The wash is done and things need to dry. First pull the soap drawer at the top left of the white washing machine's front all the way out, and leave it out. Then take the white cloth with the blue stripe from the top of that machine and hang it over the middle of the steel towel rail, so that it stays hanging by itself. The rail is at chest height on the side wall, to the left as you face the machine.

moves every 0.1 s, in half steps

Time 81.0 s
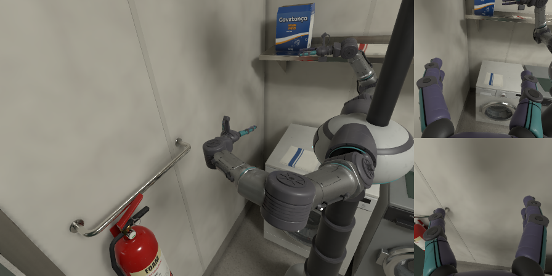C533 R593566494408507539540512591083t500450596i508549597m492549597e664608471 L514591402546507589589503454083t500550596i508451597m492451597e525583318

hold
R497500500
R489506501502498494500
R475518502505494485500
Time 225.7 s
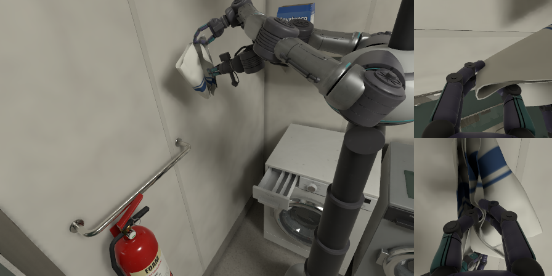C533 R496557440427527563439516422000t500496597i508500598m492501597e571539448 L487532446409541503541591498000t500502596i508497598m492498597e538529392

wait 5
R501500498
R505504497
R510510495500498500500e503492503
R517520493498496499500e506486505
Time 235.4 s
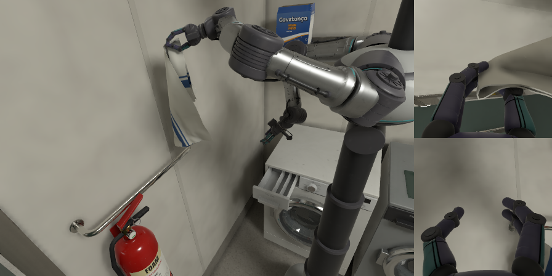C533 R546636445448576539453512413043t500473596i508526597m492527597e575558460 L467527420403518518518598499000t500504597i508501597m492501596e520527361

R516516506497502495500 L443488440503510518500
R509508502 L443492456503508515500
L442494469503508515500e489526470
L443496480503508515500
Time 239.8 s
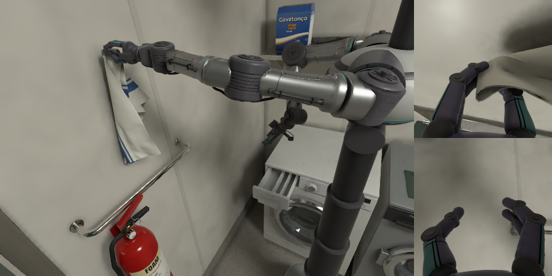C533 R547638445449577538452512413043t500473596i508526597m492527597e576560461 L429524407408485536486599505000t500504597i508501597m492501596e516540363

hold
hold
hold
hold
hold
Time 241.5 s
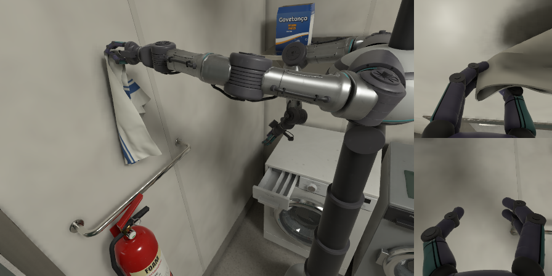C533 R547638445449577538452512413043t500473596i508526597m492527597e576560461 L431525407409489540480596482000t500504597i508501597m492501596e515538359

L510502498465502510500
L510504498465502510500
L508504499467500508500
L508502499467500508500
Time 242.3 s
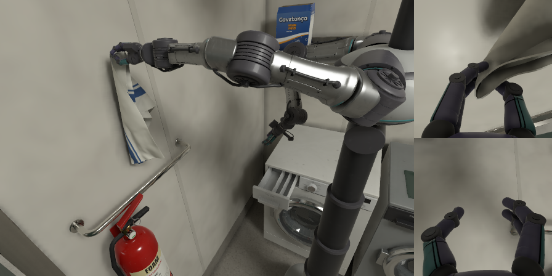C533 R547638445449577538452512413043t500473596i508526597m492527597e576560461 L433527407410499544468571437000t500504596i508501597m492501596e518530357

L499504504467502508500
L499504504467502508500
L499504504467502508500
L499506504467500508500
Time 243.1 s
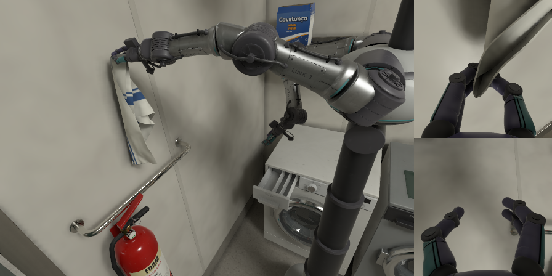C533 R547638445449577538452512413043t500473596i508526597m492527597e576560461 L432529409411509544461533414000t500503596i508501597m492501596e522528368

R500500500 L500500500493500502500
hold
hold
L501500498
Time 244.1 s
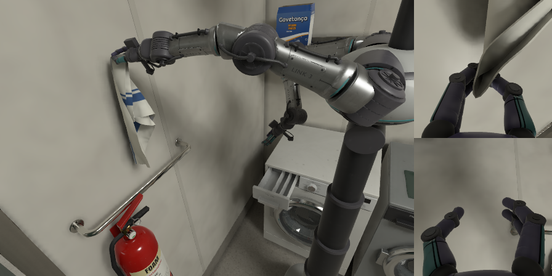C533 R547638445449577538452512413043t500473596i508526597m492527597e576560461 L432529409411510544461531413000t500503596i508501597m492501596e522528369

L500506500502500501500
L497514500500500503500
L492526501502498504500
L489538501503496508500
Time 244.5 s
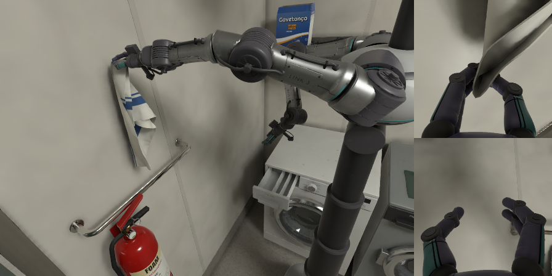C533 R547638445449577538452512413043t500473596i508526597m492527597e576560461 L431534410410507543461531413000t500503596i508501597m492501596e520530367

L486546501504494511500
L486548501505494510500
L487552500505496507500
L490552499502496504500
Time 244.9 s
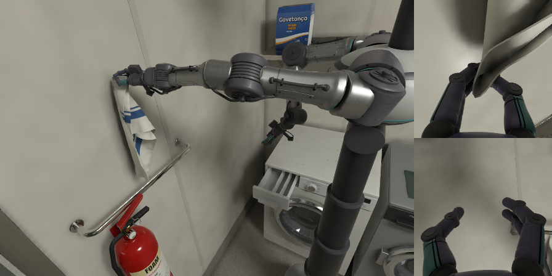C533 R547638445449577538452512413043t500473596i508526597m492527597e576560461 L427545409408500539463531413000t500503596i508501597m492501596e516541365

L493552496
L498552496497498497500
L500552494497498492500
L500552494497500492500
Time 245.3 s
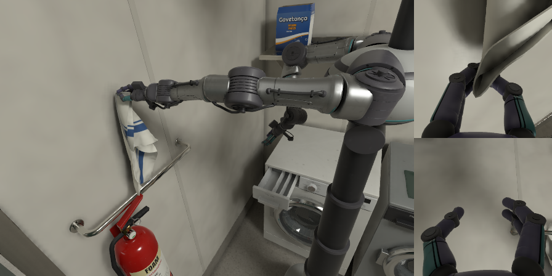C533 R547638445449577538452512413043t500473596i508526597m492527597e576560461 L427557408407504538465531411000t500503596i508501597m492501596e515548366

L501552496497500492500
L501552496497500492500
L502554494497500492500
L507556492495498490500
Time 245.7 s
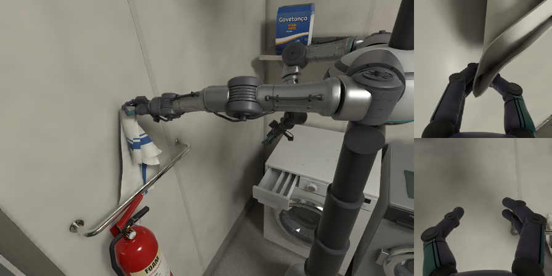C533 R547638445449577538452512413043t500473596i508526597m492527597e576560461 L427569407408511537467531411000t500503596i508501597m492501596e515553366

L508556491495498490500
L508556491495500490500
L509552492495500490500
L508544494495500493500
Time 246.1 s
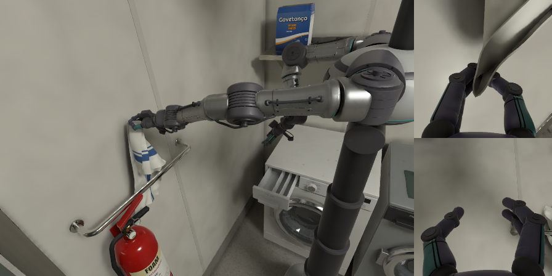C533 R547638445449577538452512413043t500473596i508526597m492527597e576560461 L429581406409519536470530409000t500503596i508500597m492501596e514556364

L505532494497500495500
L505518497
L504508498
hold
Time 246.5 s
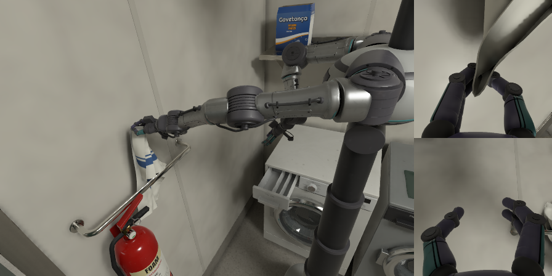C533 R547638445449577538452512413043t500473596i508526597m492527597e576560461 L429585405409521536471529409000t500503596i508500597m492501596e514558364

L500500500
hold
hold
hold
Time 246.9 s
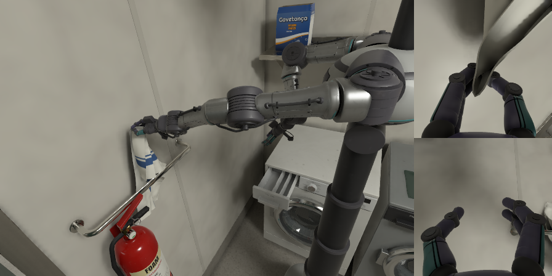C533 R547638445449577538452512413043t500473596i508526597m492527597e576560461 L429585405409521536470529409000t500503596i508500597m492501596e514558364

hold
hold
hold
hold
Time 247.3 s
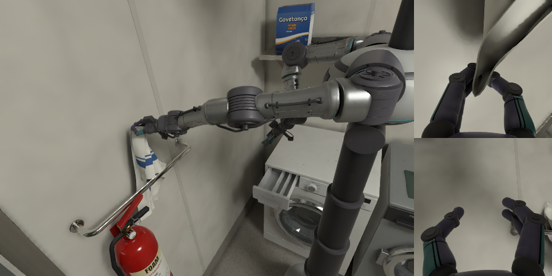C533 R547638445449577538452512413043t500473596i508526597m492527597e576560461 L429585405409521536470529409000t500503596i508500597m492501596e514558364

hold
hold
hold
hold
hold
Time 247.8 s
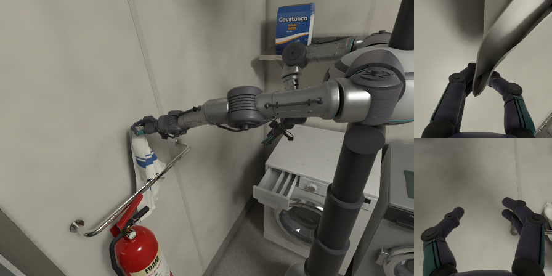C533 R547638445449577538452512413043t500473596i508526597m492527597e576560461 L429585405409521536470529409000t500503596i508500597m492501596e514558364

hold
L504502498503498497500
L507506495507496492500e496498486
L511510491510494488500
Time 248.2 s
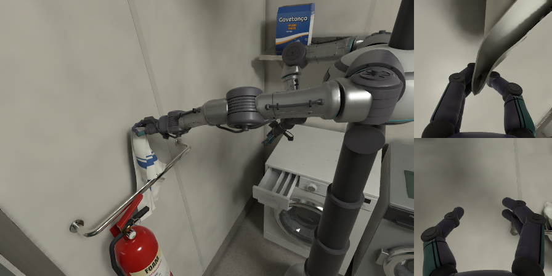C533 R547638445449577538452512413043t500473596i508526597m492527597e576560461 L430586404409523535474534410000t500503596i508500597m492501596e514558363

L517514486516490485500
L524518481521488481500
L530520478524488478500
L536520473524488478500
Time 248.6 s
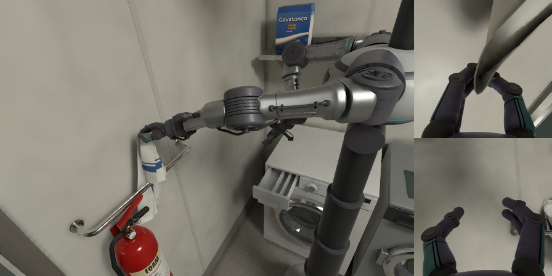C533 R547638445449577538452512413043t500473596i508526597m492527597e576560461 L436590400410531532488551415000t500503596i508500597m492501596e513554355

L542520470523490480500
L546520466521490481500
L550520464521490481500
L550522464522490484500
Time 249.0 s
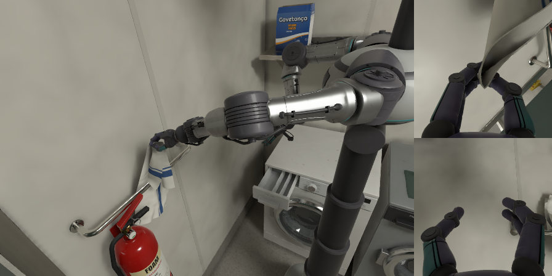C533 R547638445449577538452512413043t500473596i508526597m492527597e576560461 L445594394412538530500564423000t500503596i508500597m492501596e513552343

L547528467522490484500
L543534469522490484500
L542540470520490486500
L538544472520488489500
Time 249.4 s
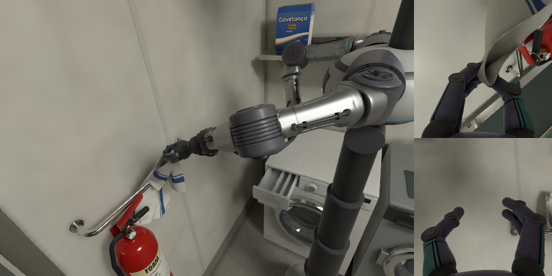C533 R547638445449577538452512413043t500473596i508526597m492527597e576560461 L455603386415543530515575436000t500502596i508500597m492501596e515554333

L536546473520488489500e511532472
L536548473520490489500
L535550475520490489500
L528554480520488489500
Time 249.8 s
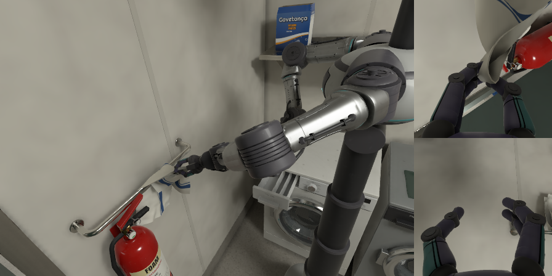C533 R547638445449577538452512413043t500473596i508526597m492527597e576560461 L463614380416545530527583451000t500502596i508500597m492501596e517560328

L523556483519490490500
L519560487518490492500
L515562492518490492500
L512562492517492493500
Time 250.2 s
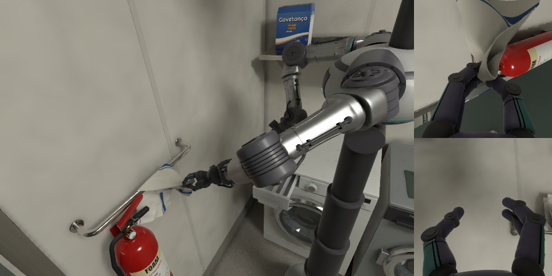C533 R547638445449577538452512413043t500473596i508526597m492527597e576560461 L467628378417547530536586465000t500502596i508500597m492501596e518567329

L509562492515492492500
L505560497514492493500
L501556498512492495500
L496552502510494495500
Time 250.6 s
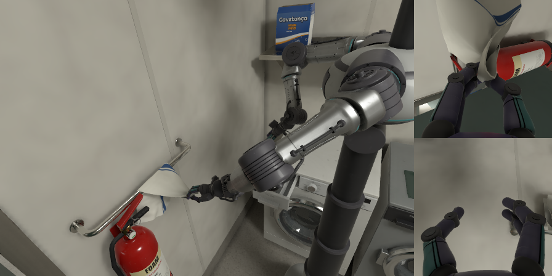C533 R547638445449577538452512413043t500473596i508526597m492527597e576560461 L467641377417547529542588476000t500501596i508499597m492501596e519576334

L493548505508496497500
L491546508505496497500
L491544508505496497500t500470469
L492540506505496497500
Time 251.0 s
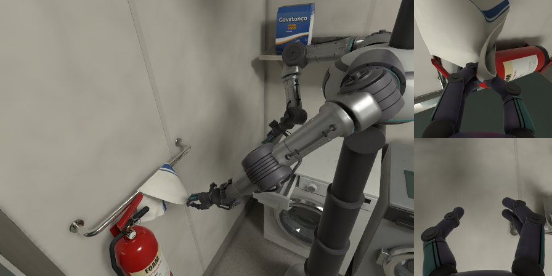C533 R547638445449577538452512413043t500473596i508526597m492527597e576560461 L465651379417548529544588481000t500501596i508498597m492501596e522584342

L493534505504496498500
L495524503504498498500
L497516503
hold
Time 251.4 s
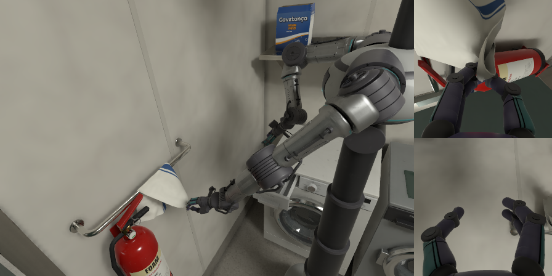C533 R547638445449577538452512413043t500473596i508526597m492527597e576560461 L464656379417548529545588484000t500501596i508498598m492501596e525590348

hold
Lt500470470
Lt500472471m500522481
hold
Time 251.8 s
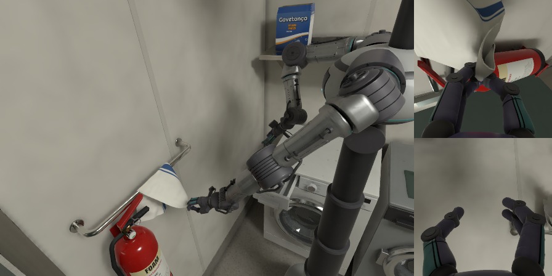C533 R547638445449577538452512413043t500473596i508526597m492527597e576560461 L464656379417548529545588484000t500498594i508497598m492506593e525590348

Lt500473473i500530476m500521483
L501500498t500478479i500526481m500508492
Lt500497495i500507494m500484508
Lt500520503i500484499m500466512
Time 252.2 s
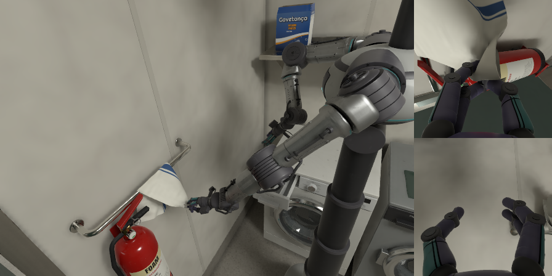C533 R547638445449577538452512413043t500473596i508526597m492527597e576560461 L464656379417548529545588484000t500495592i508493598m492511588e525590348

Lt500530504i500478498m500458510
Lt500535504i500476498
Lt500524502i500485499
Lt500510499i500494499
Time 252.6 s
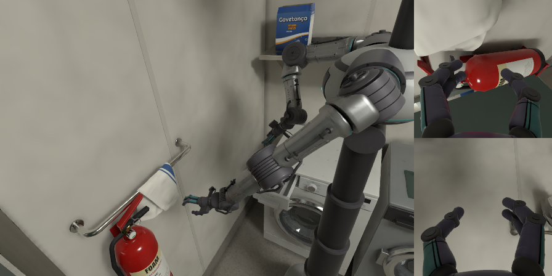C533 R547638445449577538452512413043t500473596i508526597m492527597e576560461 L464656379417548529545588484044t500528597i508471597m492474597e525590348

L501500498t500502499
L503502500i500501500
L503502500
hold
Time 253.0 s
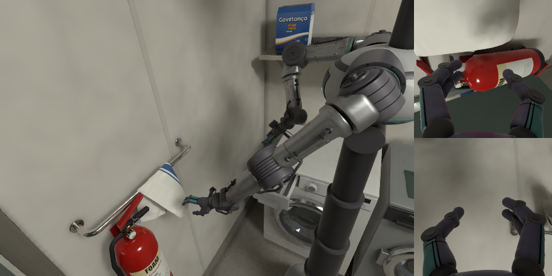C533 R547638445449577538452512413043t500473596i508526597m492527597e576560461 L464657379417548529545588484045t500528596i508472596m492472597e525590348

L504500498
L512500495
L522500490e497496473
L533498486e496492462
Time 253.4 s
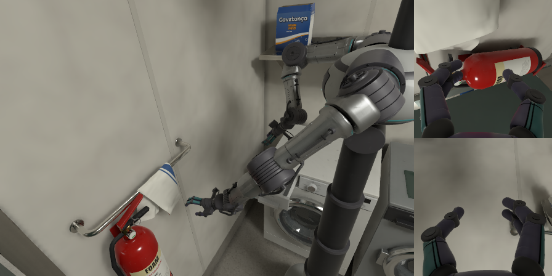C533 R547638445449577538452512413043t500473596i508526597m492527597e576560461 L468657378417548529545588484045t500528596i508472596m492472597e525589345

L547494482e497488458
L558488479
L563484476
L566482475
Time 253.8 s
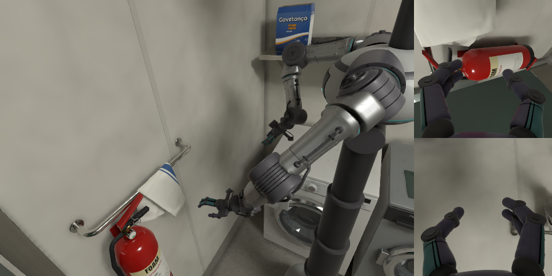C533 R547638445449577538452512413043t500473596i508526597m492527597e576560461 L481654373417548529545588484045t500528596i508472596m492472597e524586335

L566482475
L555486479
L539488486
L521492494
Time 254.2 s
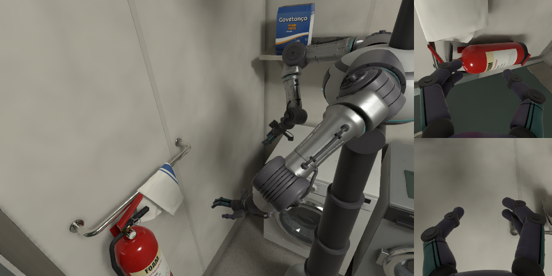C533 R547638445449577538452512413043t500473596i508526597m492527597e576560461 L491651369417548529545588484045t500528596i508472596m492472597e525583328

L507498498
hold
hold
hold
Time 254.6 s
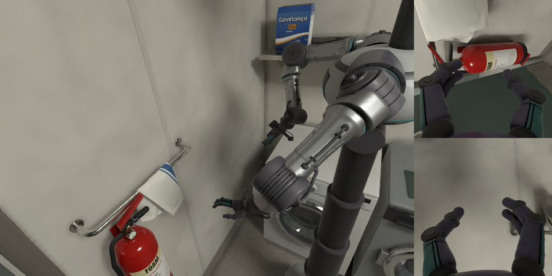C533 R547638445449577538452512413043t500473596i508526597m492527597e576560461 L492651369417548529545588484045t500528596i508472596m492472597e525583328

hold
hold
hold
L502500501
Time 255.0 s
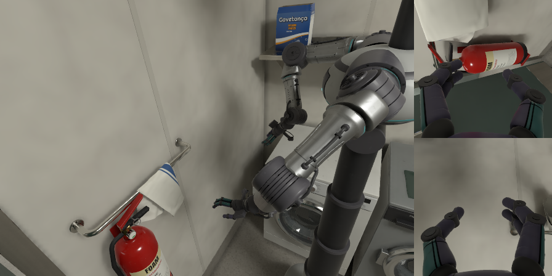C533 R547638445449577538452512413043t500473596i508526597m492527597e576560461 L492651369417548529545588484045t500528596i508472596m492472597e525583328

hold
L500500500
hold
hold
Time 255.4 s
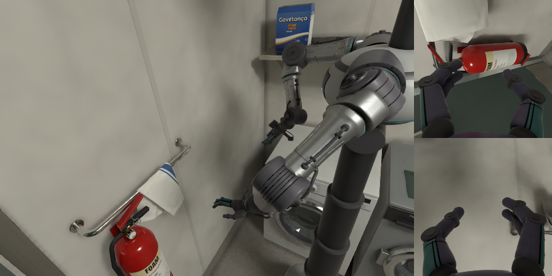C533 R547638445449577538452512413043t500473596i508526597m492527597e576560461 L492651369417548529545588484045t500528596i508472596m492472597e525583328

hold
hold
hold
hold
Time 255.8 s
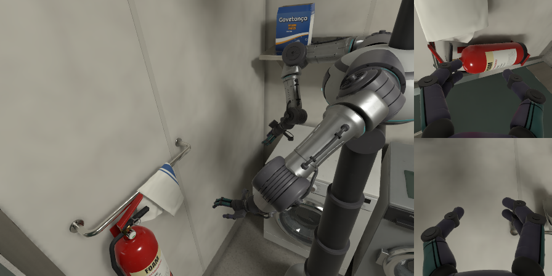C533 R547638445449577538452512413043t500473596i508526597m492527597e576560461 L492651369417548529545588484045t500528596i508472596m492472597e525583328

done
